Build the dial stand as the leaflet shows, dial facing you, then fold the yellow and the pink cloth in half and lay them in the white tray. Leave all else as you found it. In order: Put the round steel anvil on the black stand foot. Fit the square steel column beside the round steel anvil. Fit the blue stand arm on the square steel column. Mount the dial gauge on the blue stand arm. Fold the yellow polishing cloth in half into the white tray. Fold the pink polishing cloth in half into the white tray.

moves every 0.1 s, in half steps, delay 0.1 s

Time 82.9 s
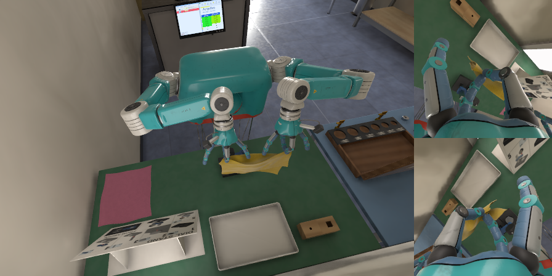C554 R502650333505591458491542590000t500494620i576500622m500507618r424500621e430620359 L555650339504590458509457410000t500508620i576500621m500497617r425500622e617620387

hold
hold
hold
hold
hold
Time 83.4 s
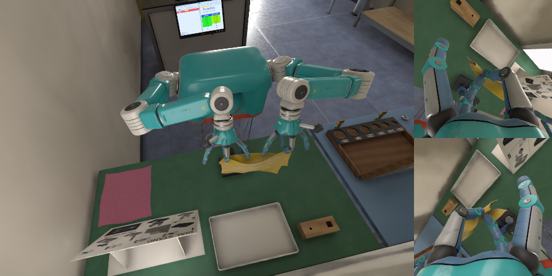C554 R502650333505591458491542590000t500494620i576500622m500507618r424500621e430620359 L554650339504590458509457410000t500508620i576500621m500497617r425500622e617620387

hold
hold
hold
hold
hold
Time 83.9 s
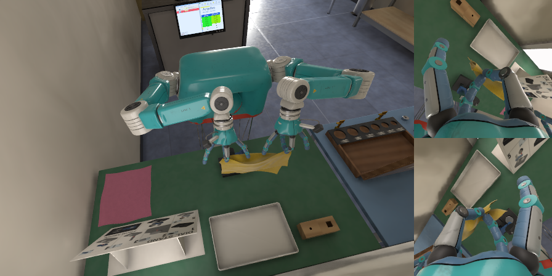C554 R502650333505591458491542590000t500494620i576500622m500507618r424500621e430620359 L554650339504590458509457410000t500508620i576500621m500497617r425500622e617620387

hold
hold
hold
R499504490498498500500 L499504492498500500500
R500514476494496500500 L500514478494498498500
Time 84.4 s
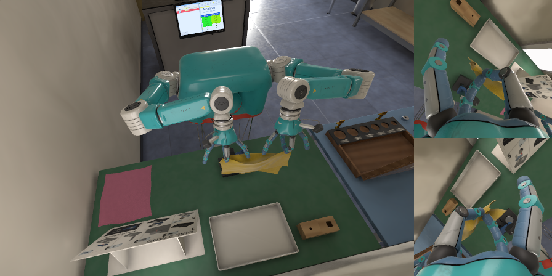C554 R502650332505590458490543590000t500494620i576500622m500507618r424500621e430620359 L554650338504590457509457410000t500508620i576500621m500497617r425500622e617620387

R501526458490494501500 L501526460490498499500
R504534442486490503500 L502534446486498499500
R505542429482488503500 L503542434484496497500
R504548421480486503500 L502548426482496497500
R504550417480486503500 L502550422480496497500
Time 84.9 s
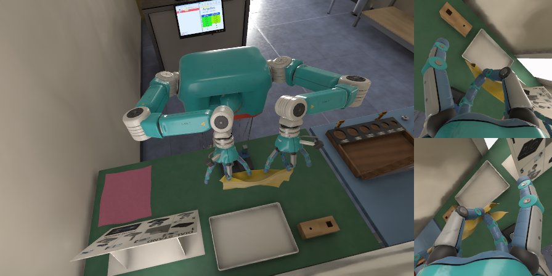C554 R503661314507584447481554582000t500494620i576500622m500507618r424500621e429627357 L555661322507584446511446417000t500508621i576500621m500497616r425500622e615627383

R504550415478488504500 L504550421480496497500
R504550417478488504500 L504550423482496497500
R502550420480488503500 L502550424482496497500
R502550420480488503500 L500552424482496499500
R500552420480490503500 L500552424482496499500m500528472
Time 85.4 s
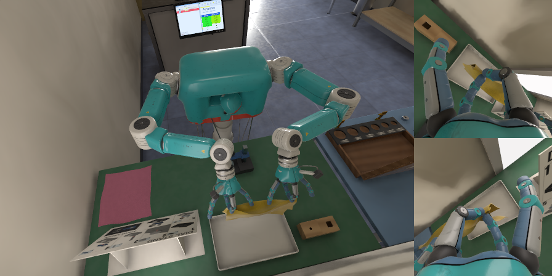C554 R504676291511573433470567568000t500494620i576500622m500507618r424500621e431638355 L556676300511574433512432427000t500508621i576500621m500498616r425500622e609638378

R500552424482490503500 L498552426484496497500
R498552426486492503500 L497552430486496497500
R495552428488494503500 L493552432488498499500
R493554432490496501500 L491556436490498501500
R490558441494496500500 L488558441
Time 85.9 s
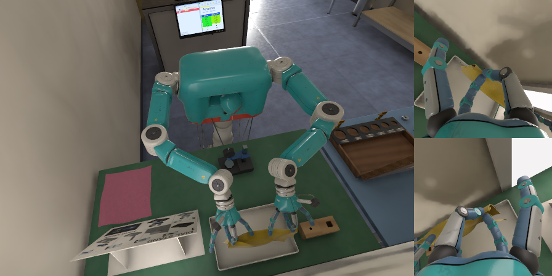C554 R503691270514565425463573557000t500494620i576500622m500507618r424500621e439649355 L555691280514565425512424436000t500508621i576500621m500498616r425500622e596649372

R486560449 L486560449
R487560461 L487560463t500473476
R490562477 L490562477
R494558496502502500500 L494560494502500500500
R495554512506502500500 L495554512504500502500
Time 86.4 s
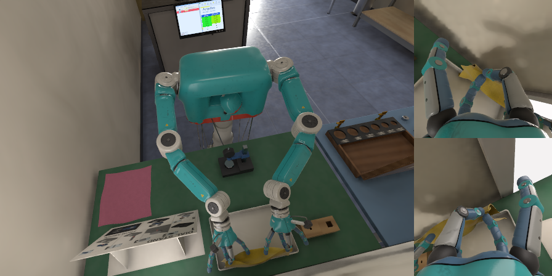C554 R500709261514565426463573557000t500494620i576500622m500507618r424500621e449660357 L552709271514565426512424436000t500508621i576500621m500498616r425500622e582660371

R494544529512502501500 L494546531512500503500
R493536543518502503500 L491536543518500503500
R490528551522502502500 L490528551522500504500
R490528555524500502500 L490526553525500506500
R490526553524502502500 L490526553524500504500
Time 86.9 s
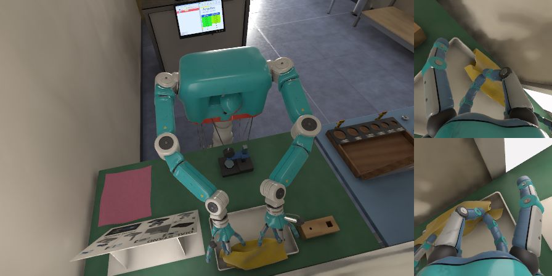C554 R498720272512577438462562569000t500494620i576500622m500507618r424500621e443663357 L550720282512577438515436424000t500508621i576500621m500498616r425500622e586663372

R490526553524502504500e482498499 L490526553524500504500m500528471e512500501
R490526553524502504500e486498499 L490526553524500504500
R490526553524502502500 L490524553524500504500
R490526551524502502500 L490526551525500506500
R492526549524502504500 L489524547522500504500
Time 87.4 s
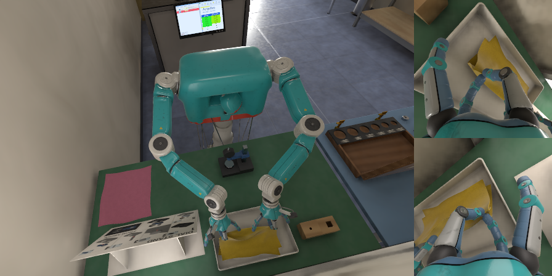C554 R495728287508590456462543582000t500495620i576500622m500507618r424500621e438664357 L547728296508590457517456412000t500508621i576500621m500497617r425500622e589664373

R495518538518502503500 L493520541518500503500
R496512528512500501500 L494512529514502503500
R495506516508500501500 L497504514
L498500506
hold
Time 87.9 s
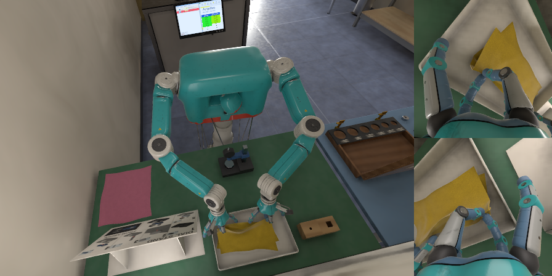C554 R494732293507594466462533586000t500495620i576500622m500507618r424500621e437665357 L546732303506594466517466408000t500508621i576500621m500497617r425500622e590666373

hold
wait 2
R500492502t500521482i502500499m500472475r499500500 L500494502t500477481i502500500m500525477r498500499
R500490502t500500496i509500496m500494494r492500496 L500490502t500498495i510500495m500502496r491500495
R500488500t500471503i516500491m500525505r487500493 L500488502t500526502i512500493m500470506r483500490
R500488502t500462503i515500491m500538505r485500491 L500488502t500532503i514500491m500458506
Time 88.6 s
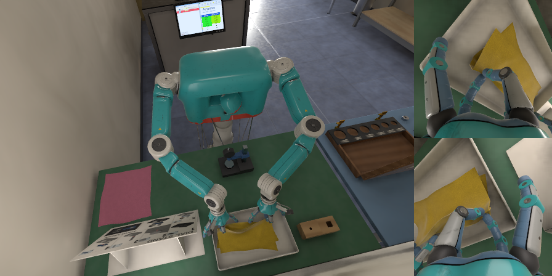C554 R494731293506594466462533586001t500492619i581500619m500507617r420500620e437664357 L546731303506594466517466408000t500509620i581500619m500497616r421500620e590666373

R500484502t500464503i513500490m500540505r488500491 L500484500t500536503i513500491m500457506r489500493
R500478502t500482500i507500494m500523501r492500493 L500478502t500519501i510500493m500476502r493500494
R508464501m500509500 L508464503t500507500m500491500r495500496
R518452503i503500497r498500498 L522452502
R532450504r496500496 L540450503
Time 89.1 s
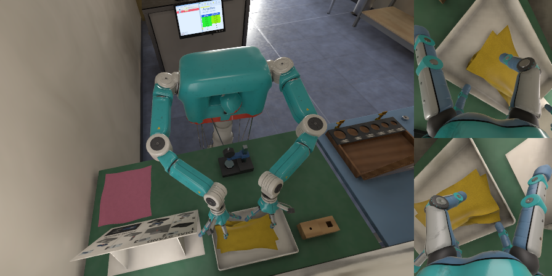C554 R495725293507594466462533586077t500455623i593500611m500545623r408500612e437660356 L547725303506594466517465408077t500545623i595500609m500455623r404500609e594662373

R544452505 L555452506
R551448506 L561448510
R547442513 L557442514
R534434526 L544432527
R521424541 L527422540
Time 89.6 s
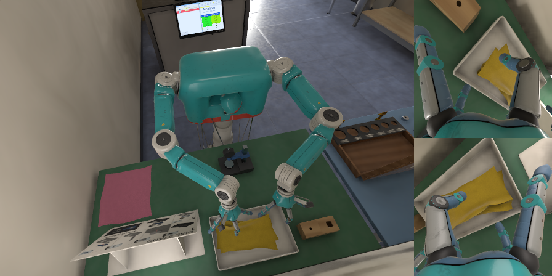C554 R507711295506594467462533586077t500455623i593500611m500545623r408500612e445653355 L562711305506594466517466408076t500545623i595500610m500455623r404500608e608654377

R504416552500502500500e468450496 L508418554
R492416561 L494416561e531450516
R485416565498504500500 L489414565500502498500
R485416567498506498500 L487414565498502498500
R483416569498508496500 L489418565498502500500
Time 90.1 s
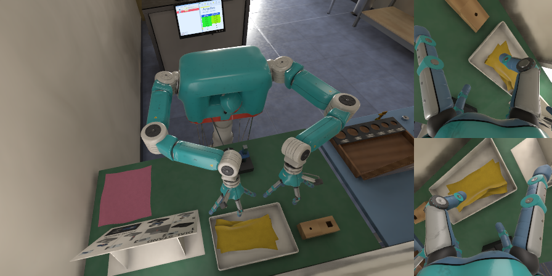C554 R507689310506594465464535587077t500455623i593500611m500545623r408500612e435640355 L562689320507594465517465408076t500545623i595500610m500455623r404500608e617642382

R483416569498512496500 L489416563498502500500
R481416572498514496500 L489416565498504498500
R481418572498514496500 L489418565496504498500
R481418572498516494500 L489418563496506500500
R481420572496518494500 L491420563496506500500
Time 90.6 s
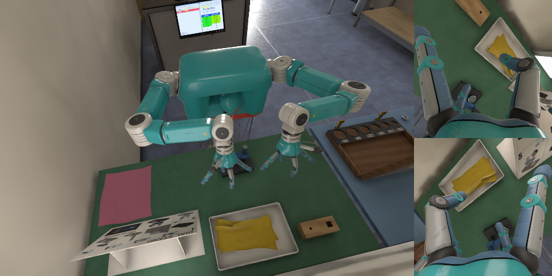C554 R502667329506592462476539589077t500455623i593500611m500545623r408500612e427628357 L559667337506592462514461409076t500545623i595500610m500455623r404500608e621630387

R483428565496516494500 L492428557496504498500
R486438555498514496500e489448519 L492440549496504498500
R489454541500510498500e490444523 L493454535e499470512
R492470527500506498500e493462517 L496468524498502500500
R495484514 L497482512
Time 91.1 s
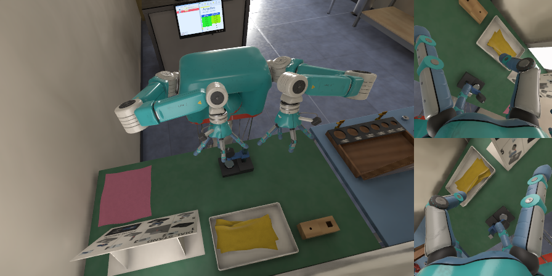C554 R498651343504591458490542590077t500455623i593500611m500545623r408500612e424615362 L557651349505591458510458410076t500545623i595500610m500455623r404500608e622621390

hold
R500498500500500500500 L500498500
hold
hold
B496500494
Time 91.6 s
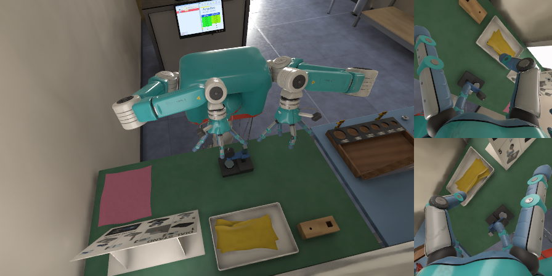C554 R497650344505591458491542590077t500455623i593500611m500545623r408500612e424615362 L557650350505591458510458410076t500545623i595500610m500455623r404500608e622621390

B489500482
B482500469
B476500458
L498496504 B470499446
R498496502 B464498434
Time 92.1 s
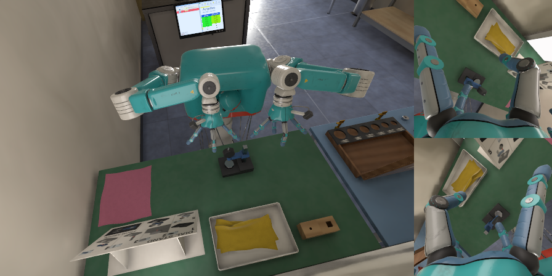C554 R488650354501591458499542591077t500455623i593500611m500545623r408500612e416615382 L548650355501591458502458409076t500545623i595500610m500455623r404500608e615621389

R498498502 L498498500 B460497423
R498496504 B458497412
R500498502500502500500 B456496402
R498498500 L498498500 B456495399
B458494400
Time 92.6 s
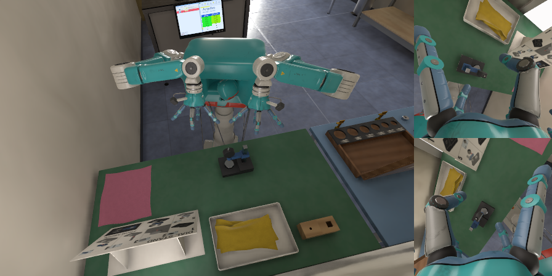C554 R469650383491591459520542589077t500455623i593500611m500545623r408500612e405615428 L528650370491591459482458411076t500545623i595500610m500455623r404500608e600621388

B461492404
B466490410
B471489417
B477488427
R502498498 B484487439
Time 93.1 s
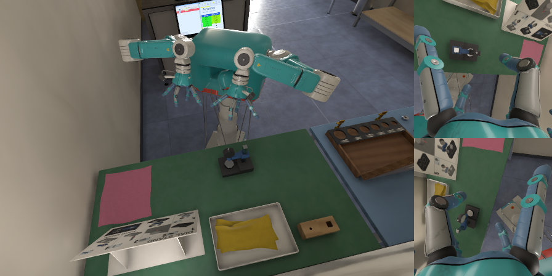C554 R456650412482591462539542582077t500455623i593500611m500545623r408500612e402615467 L510650386482591461462457418076t500545623i595500610m500455623r404500608e585621387

B491485451
L500500498 B499484466
B508484477
R500498498 B519483487
R502500496500498500500 L502498496 B531483495
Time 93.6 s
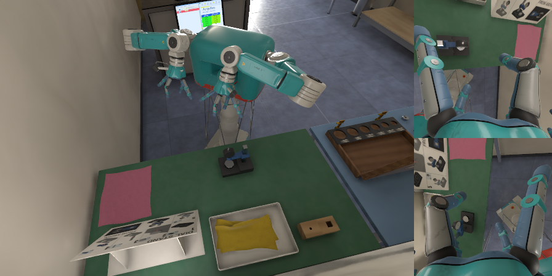C554 R445650422477591465550542575077t500455623i593500611m500545623r408500612e398615481 L495650389477590464451457424076t500545623i595500610m500455623r404500608e568621377

L500500494 B540483493
L500500496 B548483486
B556483480
R496498500 L498498500 B562482476
B565482473
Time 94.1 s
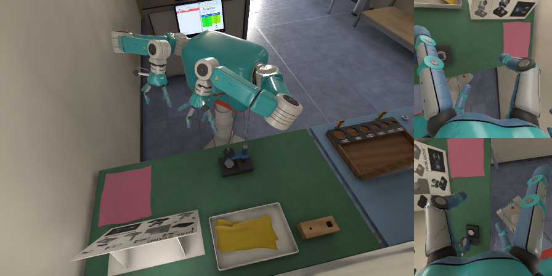C554 R421650410473590467559543569077t500455623i593500611m500545623r408500612e381615474 L467650371472590467442457431076t500545623i595500610m500455623r404500608e536621348

B566482472
B566481474
B564480476
B560480479
B553479484
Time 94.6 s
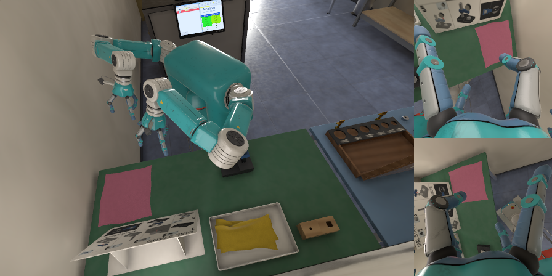C554 R386650399467591473570542557077t500455623i593500611m500545623r408500612e359615470 L424650352467591473430458442076t500545623i595500610m500455623r404500608e488621318

B545479490
B536478497
B525477505
R506496504 B514477513
hold
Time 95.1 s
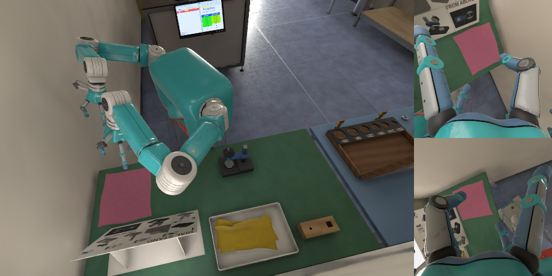C554 R365650395465591477576542550077t500455623i593500611m500545623r408500612e347615468 L398650345465591477425458449076t500545623i595500610m500455623r404500608e464621306

hold
R506496500
hold
hold
hold
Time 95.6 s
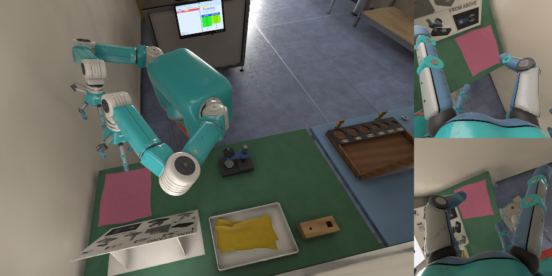C554 R366650391466591475574542553077t500455623i593500611m500545623r408500612e345615464 L401650343466591475427458447076t500545623i595500610m500455623r404500608e468621306

hold
hold
R500498502
hold
L500504500 B500500500
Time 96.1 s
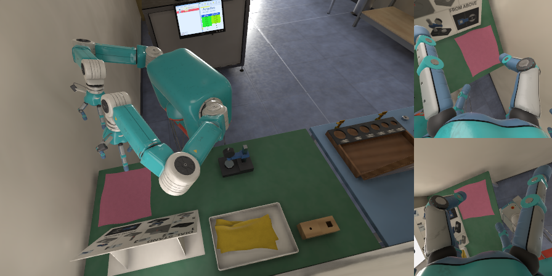C554 R366650391466591475574542553077t500455623i593500611m500545623r408500612e345615464 L401650343466591475427458447076t500545623i595500610m500455623r404500608e468621306

L494518496502502498500
L483540487504506494500
L479560484505508490500
R504502504500502500500 L473576484505510488500
R500518496502504498500 L466586478507512487500
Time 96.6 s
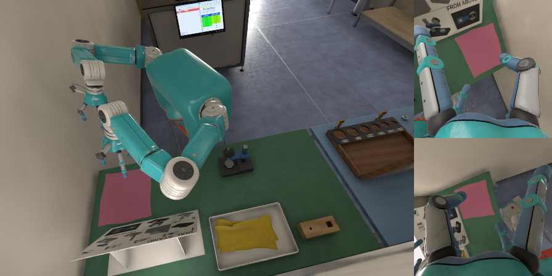C554 R366650391466591475573542553077t500455623i593500611m500545623r408500612e345615463 L397661340470593479422464449076t500545623i595500610m500455623r404500608e466629305

R499540488504504494500 L464590475507512485500
R503560480505506490500 L466590474507510485500
R504576474505510488500 L468590476507510487500
R504586470505510488500 L470592474507510487500
R504592468507510485500 L470592472507510487500
